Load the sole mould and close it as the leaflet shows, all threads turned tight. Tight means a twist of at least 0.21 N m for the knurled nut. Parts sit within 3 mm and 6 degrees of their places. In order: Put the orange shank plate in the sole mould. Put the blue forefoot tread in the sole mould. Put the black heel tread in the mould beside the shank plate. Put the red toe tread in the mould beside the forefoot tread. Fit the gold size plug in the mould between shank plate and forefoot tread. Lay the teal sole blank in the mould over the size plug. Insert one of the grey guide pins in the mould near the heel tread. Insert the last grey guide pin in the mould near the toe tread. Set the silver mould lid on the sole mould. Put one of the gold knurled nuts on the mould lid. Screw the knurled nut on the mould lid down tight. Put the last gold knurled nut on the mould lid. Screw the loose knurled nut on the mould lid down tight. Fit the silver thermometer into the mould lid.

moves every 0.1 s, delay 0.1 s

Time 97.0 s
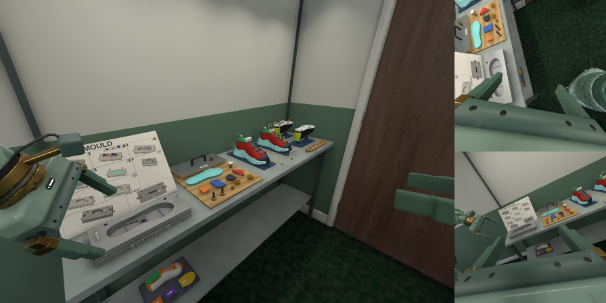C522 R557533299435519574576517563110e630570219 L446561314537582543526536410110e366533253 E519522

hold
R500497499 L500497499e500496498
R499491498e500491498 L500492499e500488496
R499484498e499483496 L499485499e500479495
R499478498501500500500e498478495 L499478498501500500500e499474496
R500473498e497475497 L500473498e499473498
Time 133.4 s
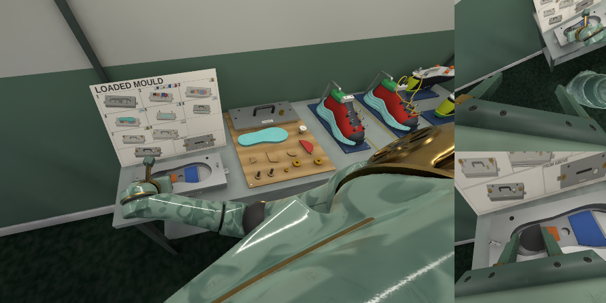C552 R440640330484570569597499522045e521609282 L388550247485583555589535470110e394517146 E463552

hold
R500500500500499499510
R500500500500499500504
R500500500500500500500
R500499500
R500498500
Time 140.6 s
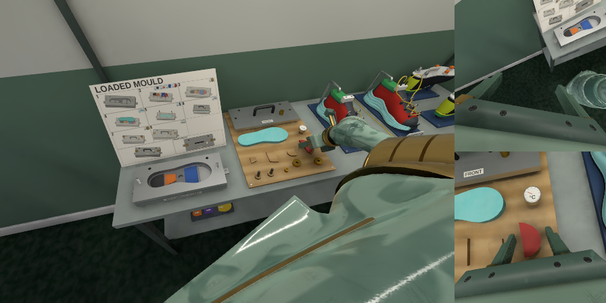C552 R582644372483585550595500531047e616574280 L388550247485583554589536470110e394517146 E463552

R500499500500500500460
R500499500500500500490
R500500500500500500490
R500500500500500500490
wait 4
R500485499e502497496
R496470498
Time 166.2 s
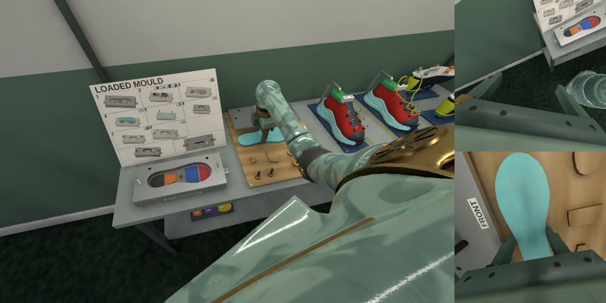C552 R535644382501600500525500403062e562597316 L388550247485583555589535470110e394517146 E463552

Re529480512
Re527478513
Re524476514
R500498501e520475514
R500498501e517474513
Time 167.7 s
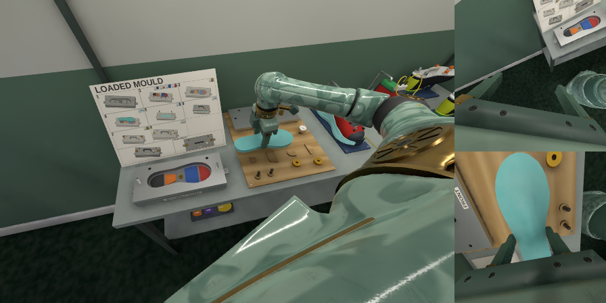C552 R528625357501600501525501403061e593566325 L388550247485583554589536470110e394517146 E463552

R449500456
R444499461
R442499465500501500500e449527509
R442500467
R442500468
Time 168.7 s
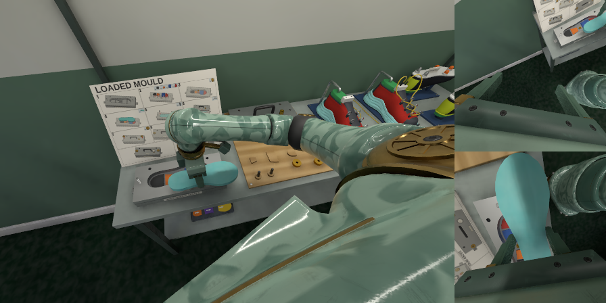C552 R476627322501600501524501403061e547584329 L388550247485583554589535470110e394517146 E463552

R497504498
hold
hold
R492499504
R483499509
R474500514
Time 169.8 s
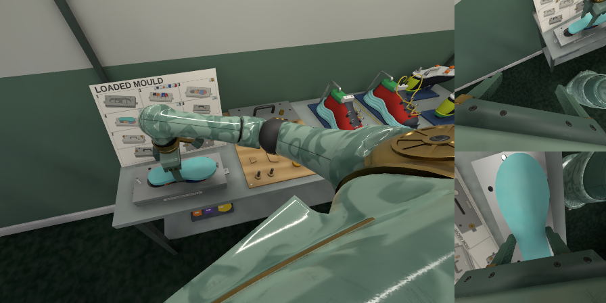C552 R457629331501600501524500403062e527585325 L388550247485583554589536470110e394517146 E463552

R495519502
R500514501
R501507500
hold
hold
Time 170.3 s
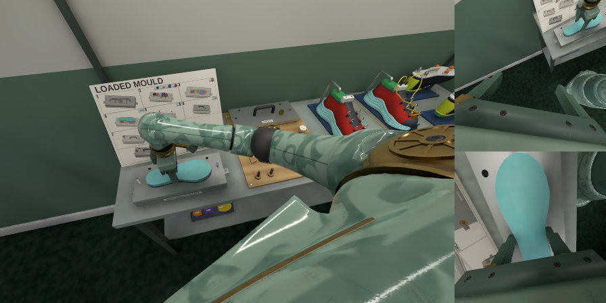C552 R455637332500600501524501403061e526587323 L388550247485583554589535470110e394517146 E463552

hold
R500501500
R500504500
R500505499
R500505500
R500506500
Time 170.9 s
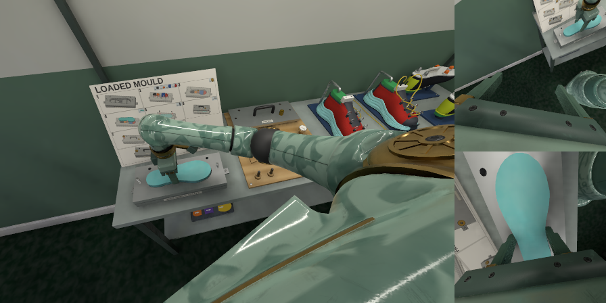C552 R454638332500600501524501403062e526587323 L388550247485582555589536470110e394517146 E463552

R500504500
R500502500500500500500
hold
hold
R500501500500500500510
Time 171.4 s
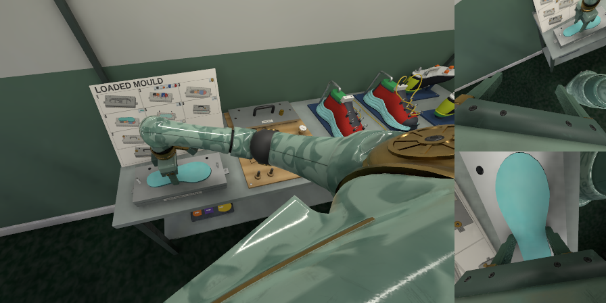C552 R454639332500600501524500403061e526588322 L388550247485583555589536470110e394517146 E463552

R500499500500500500509
hold
hold
hold
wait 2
R503486500502499499460
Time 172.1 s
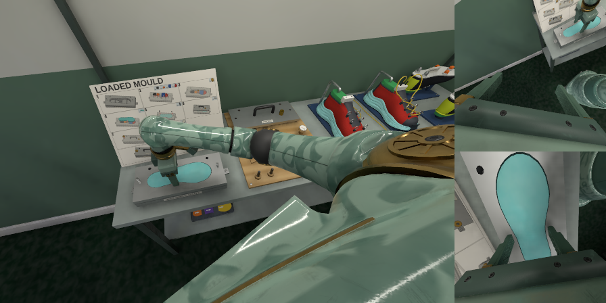C552 R454639332500600501524500403070e526588322 L388550247485583554589535470110e394517146 E463552

R510474500504495497460
R529475500509488493460
R548483501514481489488
R557490501516477487500
R557495501517476485500
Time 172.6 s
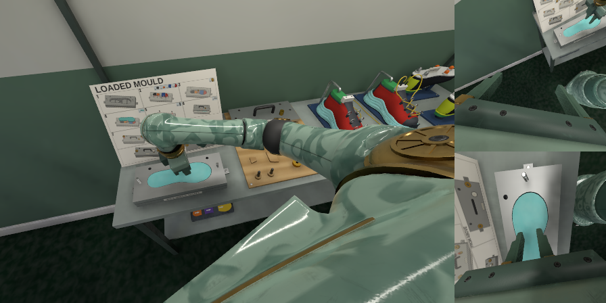C552 R468630332509598518544512411026e533584328 L388550247485583555589535470110e394517146 E463552

R555497501518476483500e527478518
R553497501518477482500e520467522
R553497501517477481500e513463521
R555497501517478480500e507463518
R558496500516479479500e498462516
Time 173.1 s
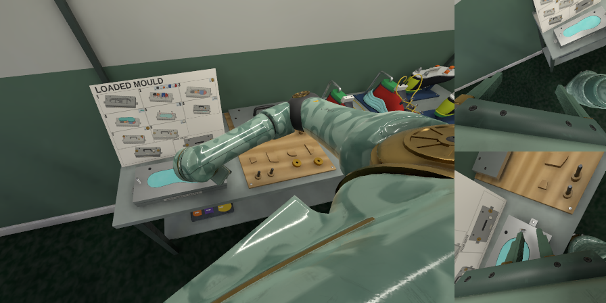C552 R499628333521579558583516447026e548569339 L388550247485583555589535470110e394517146 E463552

R559496500516481479500e489462514
R555496500514485483500e488472509
R546497500510490487500e487480505
R533501499506495492500e487488503
R521504500503498496500e494496501
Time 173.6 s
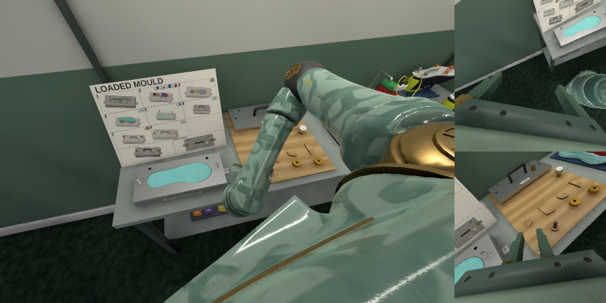C552 R523627333522559578596502471026e544557343 L388550247485583554589535470110e394517146 E463552

R510503500
R504501500
hold
hold
R501505502
R503510506499500499500
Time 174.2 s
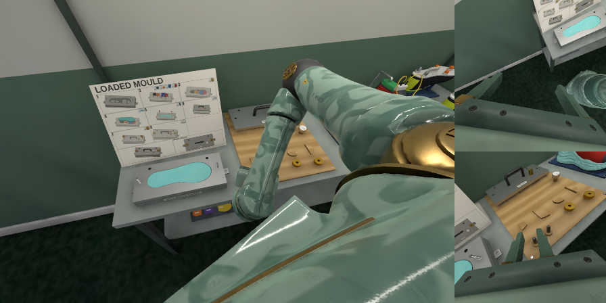C552 R527628333523557579596500472026e544557343 L388550247485583555589535470110e394517146 E463552

R505515509
R506519509
R504519506
R501517502
R500513500e503511496
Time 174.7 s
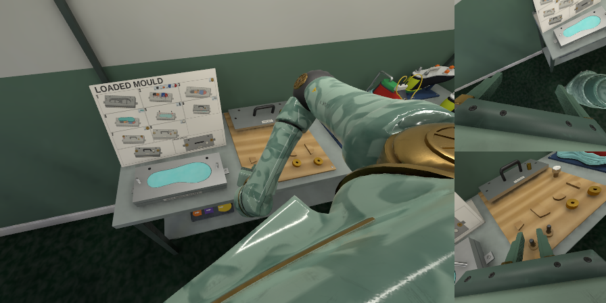C552 R529637337524558578596499472026e550563341 L388550247485583555589535470110e394517146 E463552

R500509499500500500500e506510496
R500504500
hold
hold
R500500499500500500474
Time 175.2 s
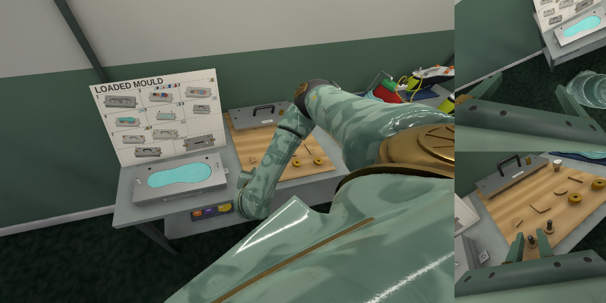C552 R529640337524558578596499472026e552566340 L388550247485583554589536470110e394517146 E463552

R501500500
hold
hold
hold
hold
R499485500500498500500
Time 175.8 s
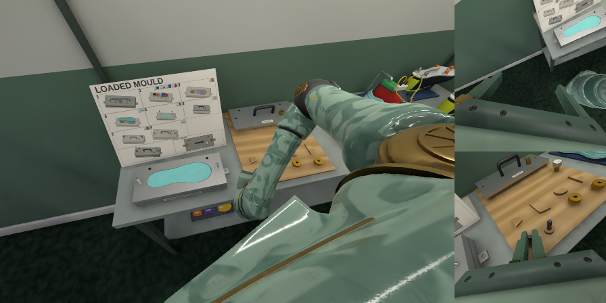C552 R529640337524558578596499472009e552566340 L388550247485583554589535470110e394517146 E463552

R495469500500496500500
R481459499500491500500
R464458498500486500500
R447471496501482500500
R435486495501480500500
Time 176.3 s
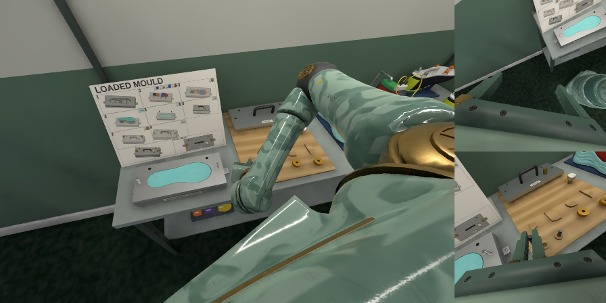C552 R518623336511558581599499487009e551557343 L388550247485583555589536470110e394517146 E463552

R430496494500478500500
R429499492500477500500
R429500491500476501500
R429500491499475501500e461486494
R429500491499475500500e469488495
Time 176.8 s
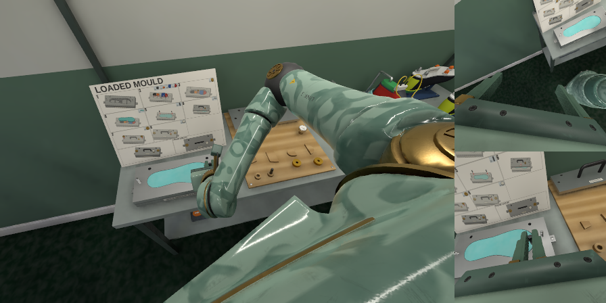C552 R478622332476557578595499530009e529555341 L388550247485583554589536470110e394517146 E463552

R429500490499476500500e472491493
R430500490499478501500e470489491
R431499490500479501500e467485489
R439499491500483500500e470488488
R448499492500487500500e474491488
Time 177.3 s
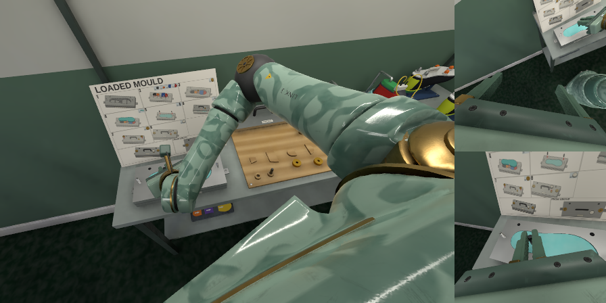C552 R446622328451557566579498561009e515551337 L388550247485583554589536470110e394517146 E463552

R462499494499492501500
R475499497499496501500
R488499499
hold
hold
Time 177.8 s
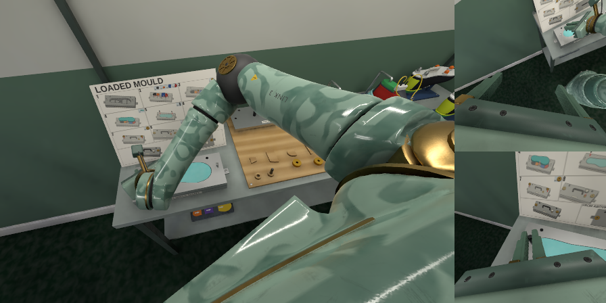C552 R432622326445558560573499568009e506548332 L388550247485583554589535470110e394517146 E463552

hold
R498500509
R495500519
R493502529
R493506533e511507505
R495515525e510515503
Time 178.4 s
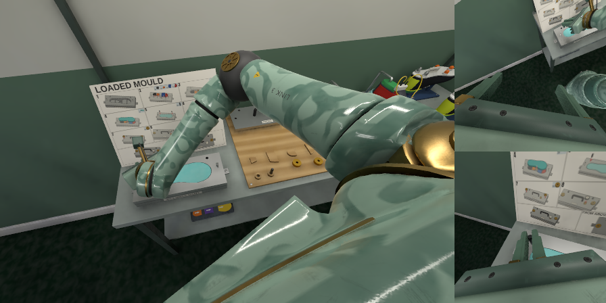C552 R429623335445558560573499568009e508547333 L388550247485583555589535470110e394517146 E463552

R498522513
R500521504
R500514500
hold
R501502499
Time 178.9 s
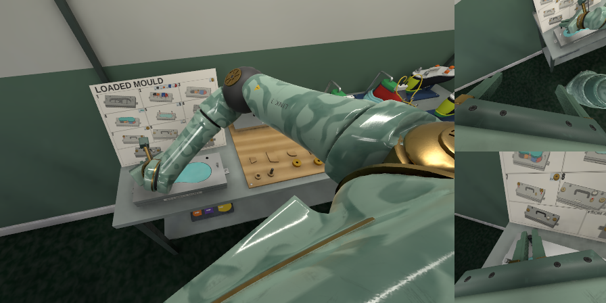C552 R428632340445558560573499568009e510555332 L388550247485583555589535470110e394517146 E463552

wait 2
R500500500
R500501500
R500503500e503507500
R501505500e505511500
R501505500e505511499
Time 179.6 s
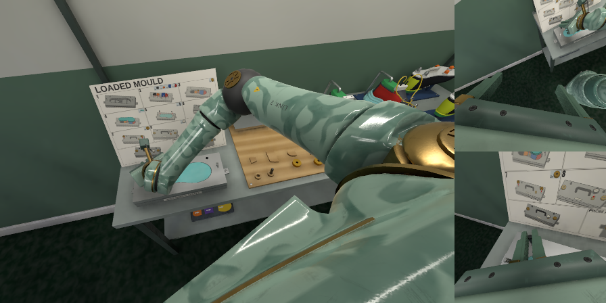C552 R428633340445558560573499568009e510558332 L388550247485583554589535470110e394517146 E463552

R500504500501499500500e503508499
R500504500e501505499
R500505500e499503499
R500504500
R500504500
